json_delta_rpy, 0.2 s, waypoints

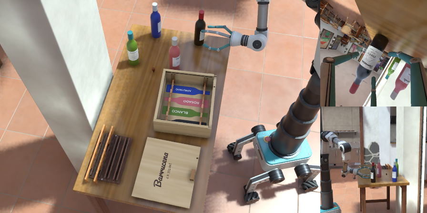R 401 -515 96, 82 -55 -17, 56 83 0, 104, tips 0 -59 200, 51 29 200, -50 29 200. Base. Camera 872 813 1611, -8 -52 -85, -98 19 -3

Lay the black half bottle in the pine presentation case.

{"arm": {"position": {"x": 20.4, "y": -13.4, "z": -3.6}, "rotation": {"roll": 0.1, "pitch": 0.0, "yaw": 0.0}, "thumb": {"thumb_x": 0.0, "thumb_y": 0.1, "thumb_z": 0.0}, "index": {"index_x": -0.4, "index_y": 0.3, "index_z": 0.0}, "middle": {"middle_x": -0.3, "middle_y": 0.1, "middle_z": 0.0}}}
